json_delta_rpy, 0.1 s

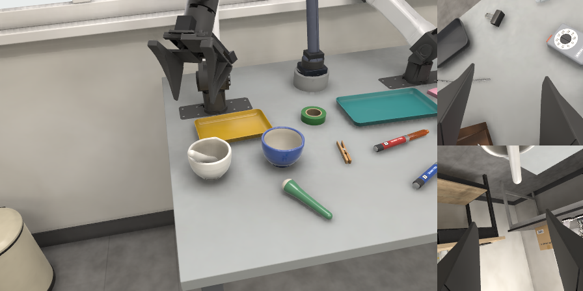R 296 -367 976, 63 -35 -70, 54 84 7, 75. L 293 305 927, 76 -2 -65, -47 -71 -53, 75. Camera 870 -401 1289, -79 10 -60, 17 98 -6

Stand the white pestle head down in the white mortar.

{"right": {"position": {"x": -1.4, "y": 0.1, "z": 3.7}}}
